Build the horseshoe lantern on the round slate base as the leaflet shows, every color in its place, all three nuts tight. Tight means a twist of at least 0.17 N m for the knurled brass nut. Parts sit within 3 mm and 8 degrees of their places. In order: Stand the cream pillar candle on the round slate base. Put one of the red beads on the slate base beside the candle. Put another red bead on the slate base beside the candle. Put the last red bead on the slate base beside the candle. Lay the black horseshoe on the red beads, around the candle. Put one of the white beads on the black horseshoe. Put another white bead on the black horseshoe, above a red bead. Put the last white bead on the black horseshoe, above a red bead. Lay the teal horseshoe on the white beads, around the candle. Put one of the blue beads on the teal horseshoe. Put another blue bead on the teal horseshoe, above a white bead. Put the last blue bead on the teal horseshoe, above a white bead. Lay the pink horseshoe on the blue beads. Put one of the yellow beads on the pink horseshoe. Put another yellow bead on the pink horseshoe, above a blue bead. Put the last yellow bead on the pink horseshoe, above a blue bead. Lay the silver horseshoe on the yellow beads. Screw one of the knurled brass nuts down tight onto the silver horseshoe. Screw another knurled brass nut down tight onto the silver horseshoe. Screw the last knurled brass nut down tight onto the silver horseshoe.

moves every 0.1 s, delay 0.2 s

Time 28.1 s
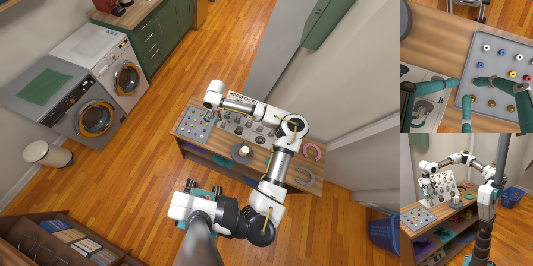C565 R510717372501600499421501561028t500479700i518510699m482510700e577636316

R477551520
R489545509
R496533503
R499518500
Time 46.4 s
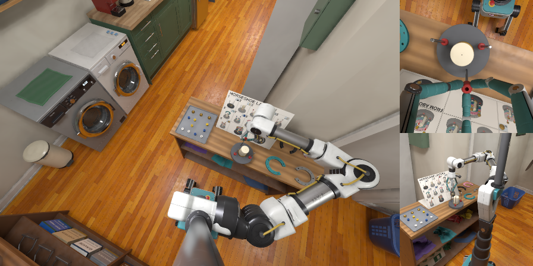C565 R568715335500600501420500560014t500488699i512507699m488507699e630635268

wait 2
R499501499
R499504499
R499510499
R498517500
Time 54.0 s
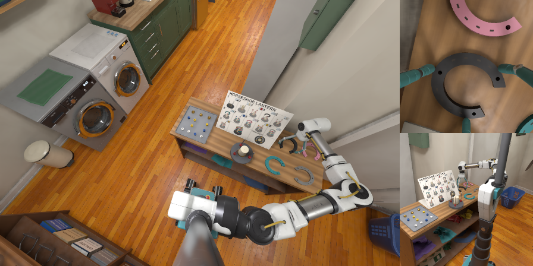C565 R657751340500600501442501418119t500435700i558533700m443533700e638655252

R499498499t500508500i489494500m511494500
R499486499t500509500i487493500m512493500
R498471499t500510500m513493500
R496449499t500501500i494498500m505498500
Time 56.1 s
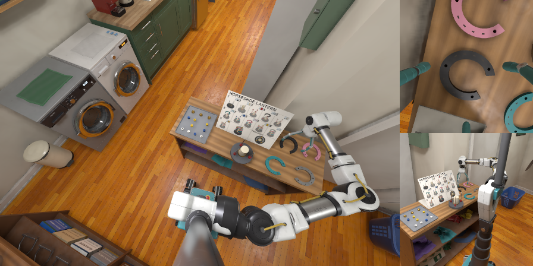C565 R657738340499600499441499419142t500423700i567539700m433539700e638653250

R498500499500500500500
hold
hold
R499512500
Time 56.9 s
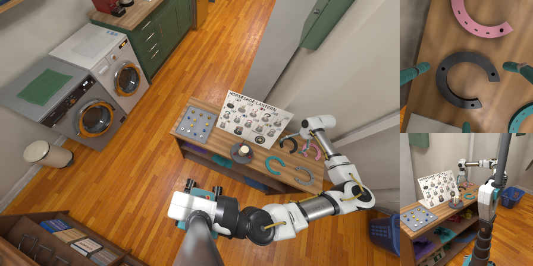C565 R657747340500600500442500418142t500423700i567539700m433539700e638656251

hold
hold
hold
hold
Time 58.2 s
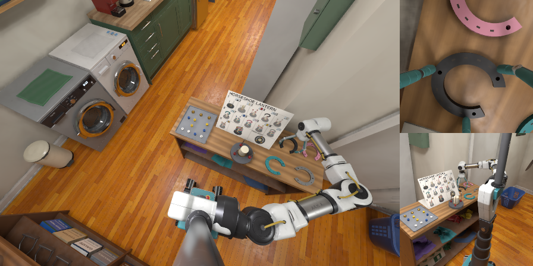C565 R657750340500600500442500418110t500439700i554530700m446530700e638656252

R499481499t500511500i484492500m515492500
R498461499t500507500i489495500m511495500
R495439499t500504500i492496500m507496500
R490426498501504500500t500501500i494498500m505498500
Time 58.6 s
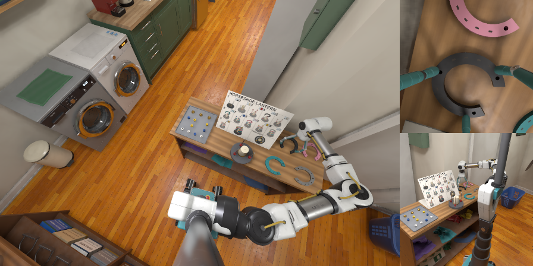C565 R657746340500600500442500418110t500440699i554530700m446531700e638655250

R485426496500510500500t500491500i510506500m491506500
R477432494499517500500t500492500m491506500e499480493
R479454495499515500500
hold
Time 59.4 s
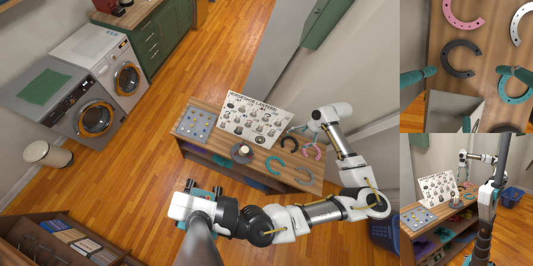C565 R650715338500600500429500430115t500436700i555532700m445532700e639645246

R514513503500497500500t500490500i509505500m491505500
R520530505500494500500t500488500i511506500m489506500
R521544505500491500500
R516551503500489499500m497502499
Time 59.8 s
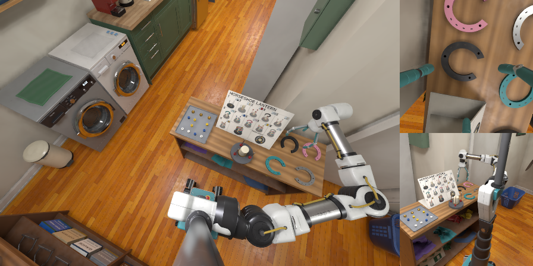C565 R654719339500600500431500428135t500426700i564537700m436537700e638647248

R510549501501488499500
R503539500501489499500e499510504
R500527499501492500500
R499514499
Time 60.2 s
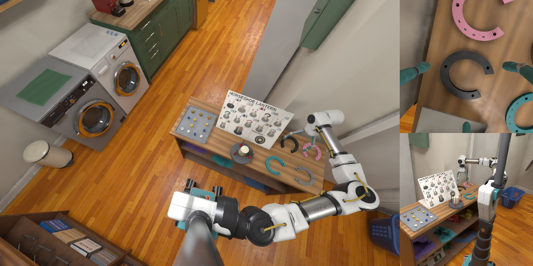C565 R659737340500600499442500419142t500423700i567538700m433539699e638652251

hold
hold
R498498499
hold
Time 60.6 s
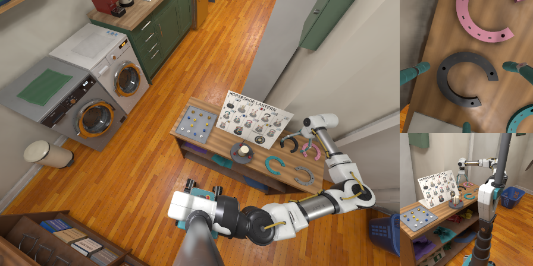C565 R659742341500600500445500417142t500423700i567538700m433539699e638654251

hold
hold
R499512499
R499524500
R499527500
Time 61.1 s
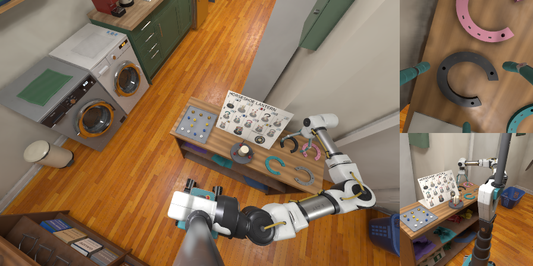C565 R659743341500600500444500417142t500423700i567538700m433539699e638654251

R499520500
R498509499
hold
hold
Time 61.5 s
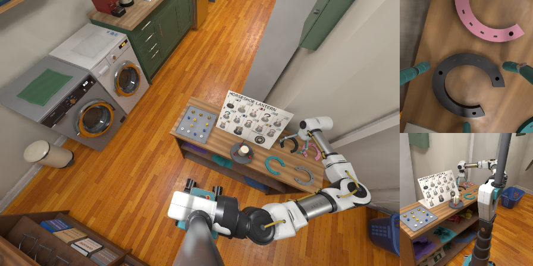C565 R659751341500600500444500417142t500423700i567538700m433539699e638657253

hold
Rt500505500i496498499m505497500
Rt500511500i492495499m510494500
Rt500512500i490495500m510494500
Rt500504500i495497501m506496501
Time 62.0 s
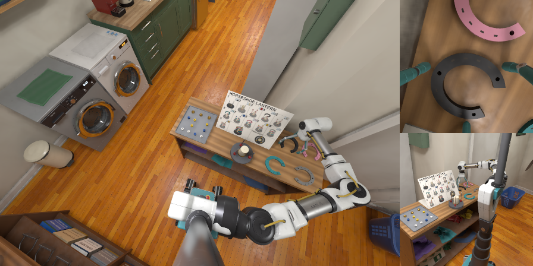C565 R659751341500600500444500417130t500428700i562536699m438536699e638657253

Rt500507500i491495501m510494501
hold
R499491499t500508500i490495500m511494500
R498478499t500508500i489494500m510494500
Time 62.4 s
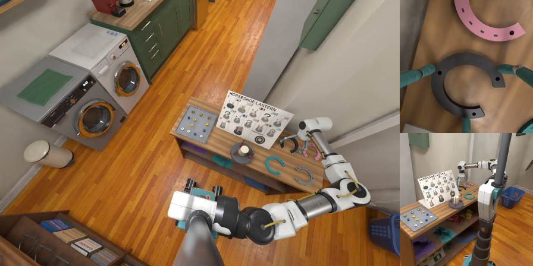C565 R659751341500600500444500417117t500435699i557533700m444532700e638657253

R494459497t500507500i490494500m512494500
R485440492t500495500i506504500m493504500e504481486
R474435485500504500500t500492500m490506500
R476454487500505500500
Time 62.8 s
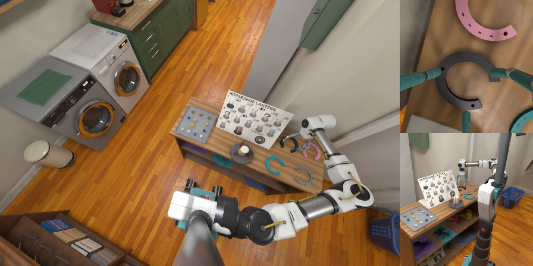C565 R657739340500600500444500417097t500442699i547527700m454527700e638653249

R485477491
R494494497499502500500
Ri501500500
hold
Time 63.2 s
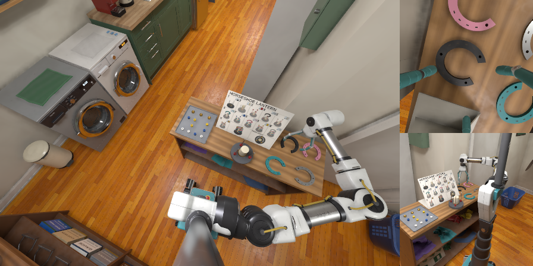C565 R651727337500600501441501420115t500436699i555532700m445532700e639649244

hold
R508501503500499500500t500496500i504502500m496502500
R516507508t500491500i508505500m491505500
R520520510500497500500t500488500i511506500m489506500
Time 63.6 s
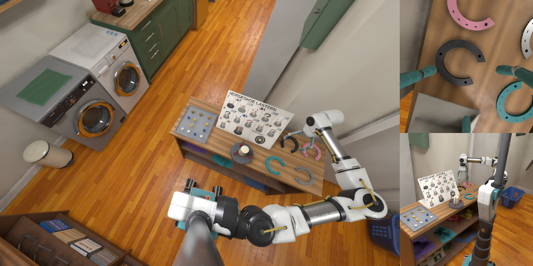C565 R652727337500600500441500420118t500434699i557533700m444533700e639649245

R517532509500497500500
R510534505500496500500
R504527502
R500514500501498499500
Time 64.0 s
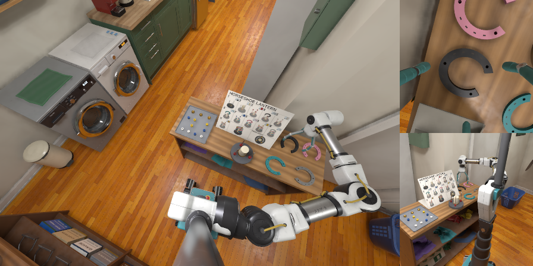C565 R658737340499600499443499418142t500423699i567539700m433539700e638652250

hold
hold
hold
R498513499
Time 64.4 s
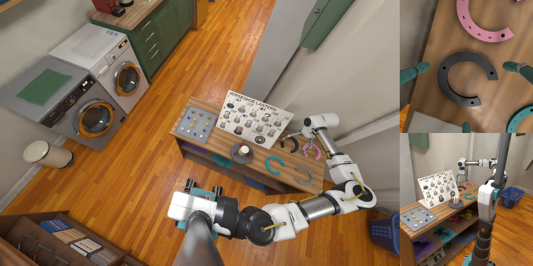C565 R659740340500600500445500417142t500423699i567539700m433539700e638653251

R498526499
R499529499e498507507
R499520500500500500500
R499509499
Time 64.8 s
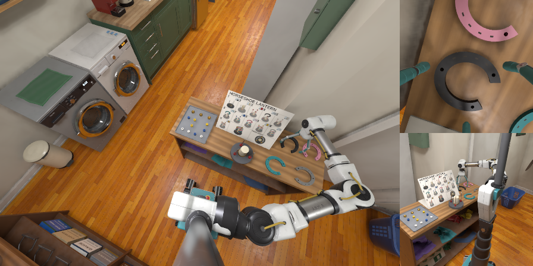C565 R658748340500600500445500417142t500423699i567539700m433539700e638655252

hold
hold
hold
Rt500503500i499499500m502499500
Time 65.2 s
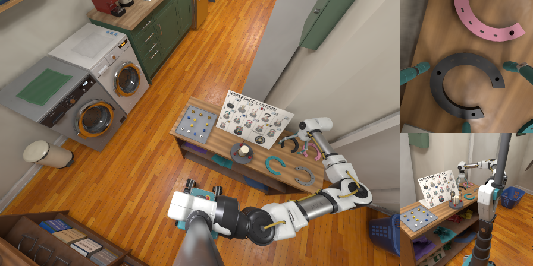C565 R659750340500600500445500417142t500423699i567539700m433539700e638655252

Rt500509500i494496500m507496500
Rt500512500i491495500m510494500
Rt500505500i491495500m508495500
Rt500500501i496498500m500500499
Rt500503500i499500500m502499500
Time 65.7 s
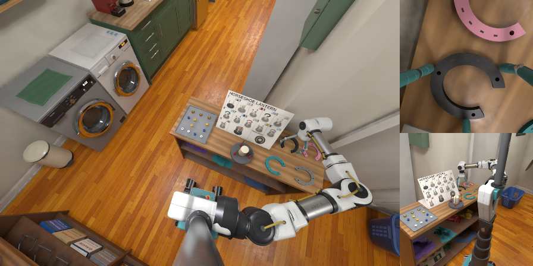C565 R659750340500600500445500417126t500430700i559534700m440535699e638655252

Rt500513500i489494500m513493501
Rt500522500i477487500m525485501
R498496499t500525500i472484499m530482499
R498485498t500516500i477487499m524486499
R497470498t500518499i478488499m522488499
R490447495t500513500i484492500m517491500
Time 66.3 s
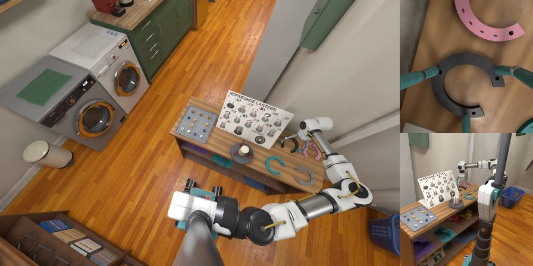C565 R659750341500600500445500417110t500439699i554530700m446530700e638655252

R479432489500502500500t500509500i488494500m512493500
R464432482500509500500t500506500i491495500m509495500
R451441474500519500500t500505500i493496500m507496500
R440455469500529500500t500497500i497499500m502500500e504492468
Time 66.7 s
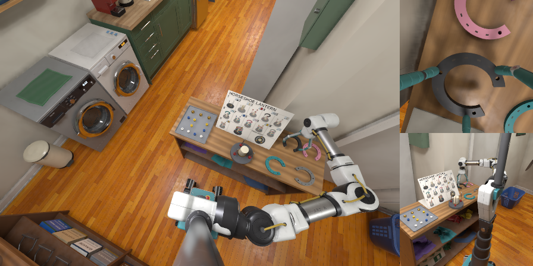C565 R654733338500600500444500417110t500440699i554531700m446531700e639650245

R434469465499535501500t500493500i507504500m493504500e503496469
R433476464499538501500t500492500i508505500m492505500e502498473
R451486474499528501500t500495500e501499482
R474492486499516501500
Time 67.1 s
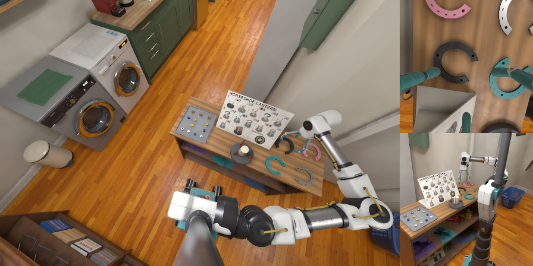C565 R635718328501600501419501441107t500439699i552530700m448530700e641649234

hold
hold
hold
R505490496500498500500t500499500i502501500m498501500
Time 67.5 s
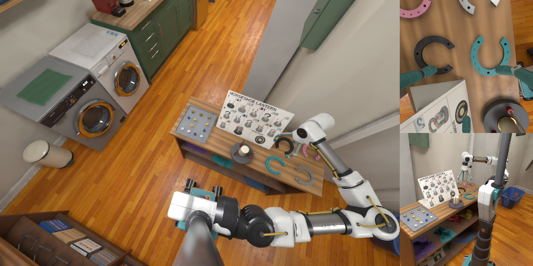C565 R626715323501600500409501458115t500436700i555532700m445532700e641648232

R514486495500495500500t500493500i507504500m494504500
R530498506500486500500t500488500i511506500m489506500
R542519519500476500500t500489500i509505500
R546537534500468500500
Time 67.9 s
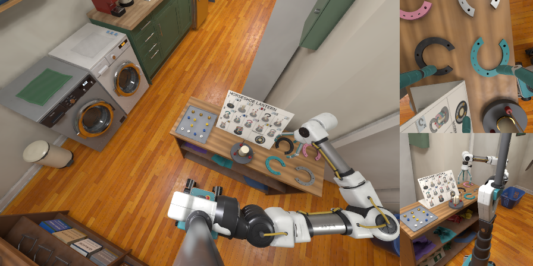C565 R629712322500600500411500455125t500431700i560535700m441535700e641648231

R542545539500464499500
R531550532500463499500e496508534
R519551521501465499500e497508525
R509544510501472499500
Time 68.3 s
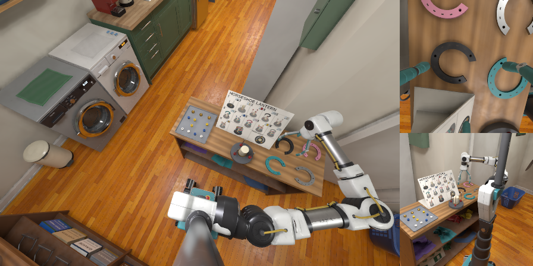C565 R644725333499600499434499425141t500423700i566538700m434538700e639649243

R503532503502480499500
R500517500501489499500
hold
R498501500
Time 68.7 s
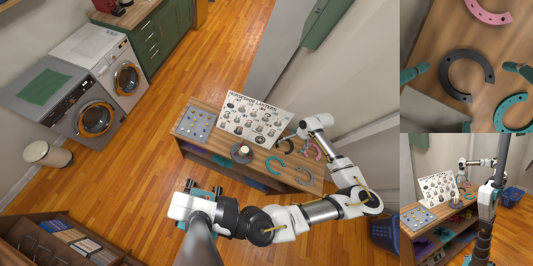C565 R648739337500600499461499408141t500423700i566538700m434538700e639651246

hold
R498499499
hold
hold
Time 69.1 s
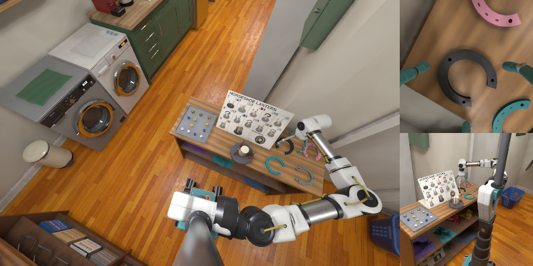C565 R648740337500600500463500407141t500423700i566538700m434538700e639652247

R499512499
R499525500
R498529499
R498520500
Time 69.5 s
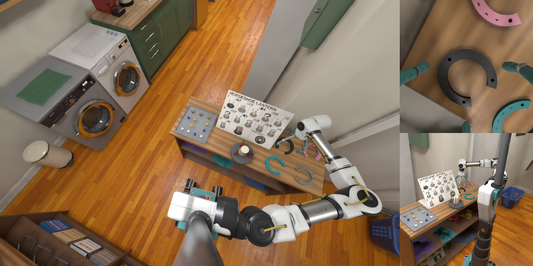C565 R648742337500600500463500407141t500423700i566538700m434538700e639653247

R498509499
R499503499
hold
hold
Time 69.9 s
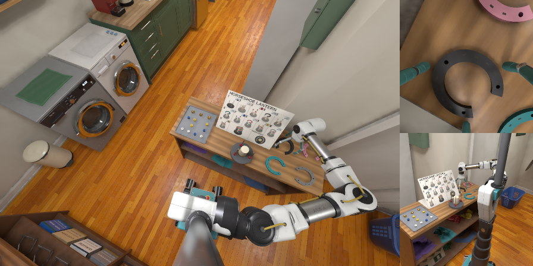C565 R648750337500600499463500407141t500423700i566538700m434538700e639655248

hold
Rt500502500i499499500m501499500
Rt500508500i494497500m506497500
Rt500512500i491495500m509495500
Rt500505500i498499500m502499500
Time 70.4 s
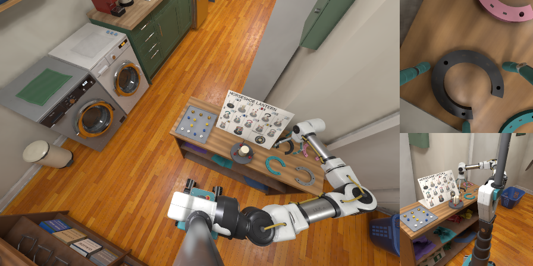C565 R648750337500600500463500407136t500426700i565537700m436537700e639655248

Rt500505500i493496500m506496500
Rt500514501i483490501m518489501
Rt500524500i471483499m530483499
Rt500524500i472484499m530483499
R498498498t500516500i478488500m523487500
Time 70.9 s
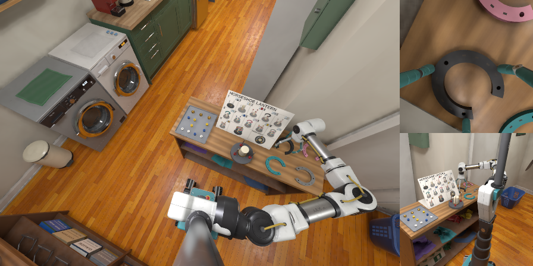C565 R648749338500600500463500407120t500434700i557533700m442534700e639655248

R499487498500500500500t500517499i478488498m522488498
R498471498t500512499i484492499m516491499
R496447499t500508500i488495500m511494500
R492429498500501500500t500505500i492496500m508495500e501481493
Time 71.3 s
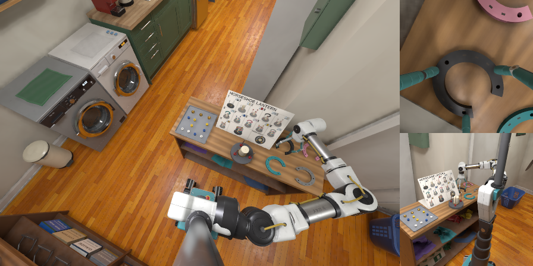C565 R648746337500600500463500407110t500440699i554530700m446531700e639654246

R487421495500509500500t500500501i496498500m505497500e500479492
R480425492500518500500t500492500i508505500m492505500e500480491
R469436487500526500500t500490500i510506500m490506500e501486489
R473457489499520500500e500491493
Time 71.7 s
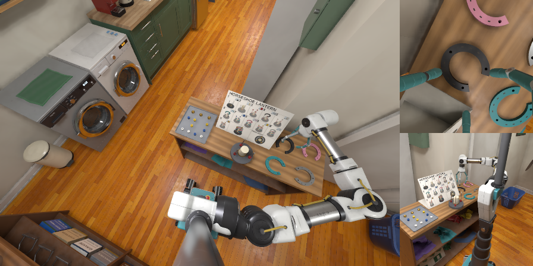C565 R645722336500600501454501411100t500442700i548528700m451528700e639648244

R483479493499511500500t500497500e500496496
Re500500500
hold
hold
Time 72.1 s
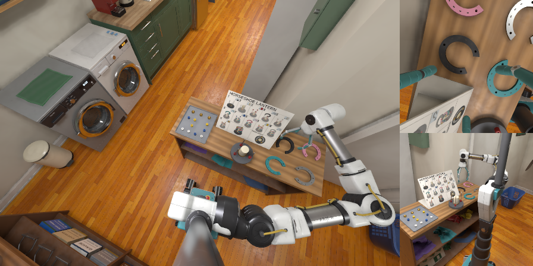C565 R638712334501600500439501421115t500436700i555532700m445532700e640646241

hold
R508505503500499500500t500498500i502501500m498501500
R517514508500497500500t500493500i507504500m493504500
R525533511500492500500t500487500i511507500m489507500
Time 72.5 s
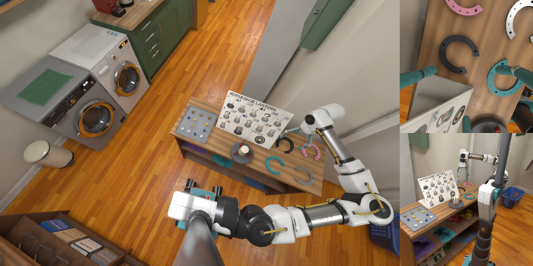C565 R639713335500600500439500420116t500435700i556532700m444532700e640646242

R527549512500488500500
R521559509500486500500i505503499
R513557506501486499500e499514511
R505545502501488499500
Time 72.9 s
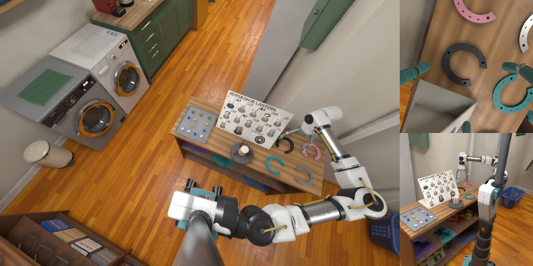C565 R648728339499600499449499414141t500423700i566539700m434539700e639650247

R501531500501490499500
R499517499
hold
hold
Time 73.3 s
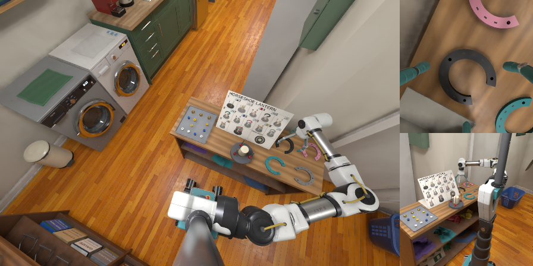C565 R649741339500600500461500408142t500422700i567539699m433539700e639653249

hold
R498512499
R498525499
R498528499
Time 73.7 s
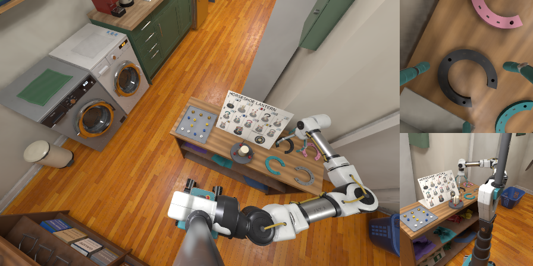C565 R649743339500600500461500408142t500422700i567539699m433539700e639654249

R499519499
R499509499
hold
hold
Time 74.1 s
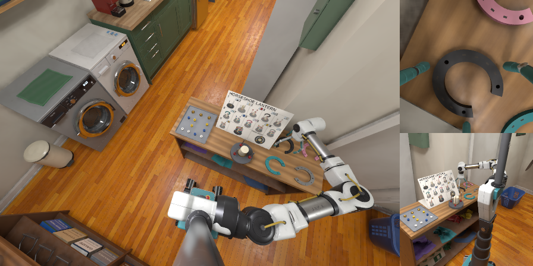C565 R649751339500600500461500408142t500422700i567539699m433539700e638656250

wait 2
Rt500505499i495497500m503498499
Rt500510499i490494500m508495499
Rt500512500i490494500m509494500
Rt500505501i494496501
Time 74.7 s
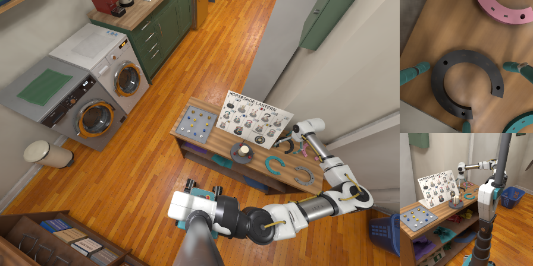C565 R649751339500600500461500408136t500426699i564537699m436538700e638657250

Rt500512501i485491501m514492501
Rt500521500i474485500m526485500
Rt500526499i469482498m531482499
Rt500518500i477487499m523486500
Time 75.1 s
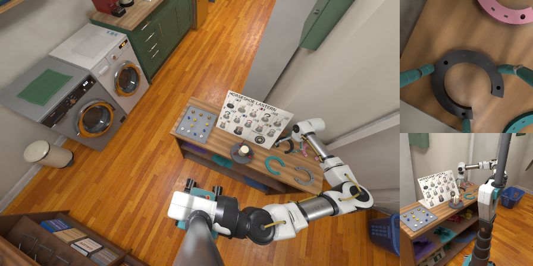C565 R649751339500600500461500408122t500432699i558533700m441534699e639656250

R499494499t500518500i477487499m522487499
R498480499t500512500i483491500m516491500
R497458499t500509500i487493500m512494500
R494436498t500506500i491495500m508495500
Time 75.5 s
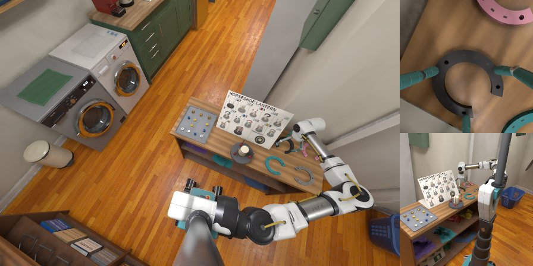C565 R649750339500600500461500408110t500439699i553530700m446531700e639656249

R490423496500504500500t500502500i493497500m506497500e502479492
R484423493500513500500t500492500i510506500m491505500e500477491
R475430490500521500500t500490500i512507500m490506500
R477454490499518500500
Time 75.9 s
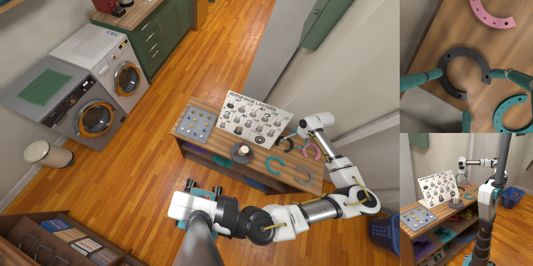C565 R647729339500600501459501409095t500445699i545526700m453527700e639650246

R485477494499510500500
hold
hold
hold
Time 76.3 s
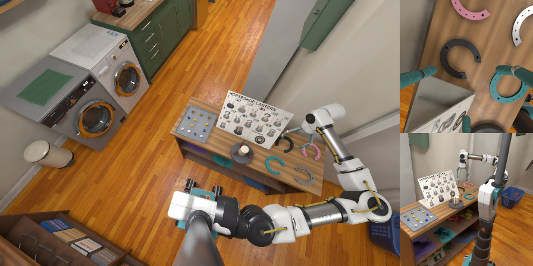C565 R641714336501600501442501418115t500436699i556532700m445532700e640647244

R509496505500499500500t500499500m499501500
R518498511500498500500t500493500i506503500m494504500
R522521513500495500500t500489500i510506500m490506500
R517547511500492500500
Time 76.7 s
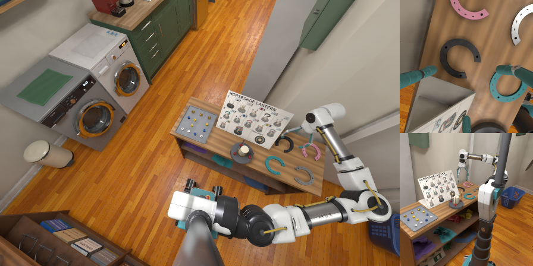C565 R643714338500600500443500418117t500435699i556532700m444533700e639646246

R510563505500491500500
R505561502501490499500e500518507
R501549500501492499500e500513504
R499534499501494499500e499508503
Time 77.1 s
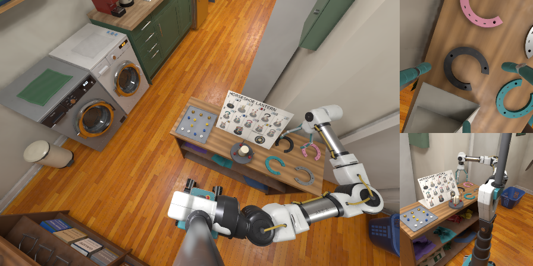C565 R649730341499600499450499413138t500425699i565538700m435538700e638652250

R499518499
hold
hold
hold
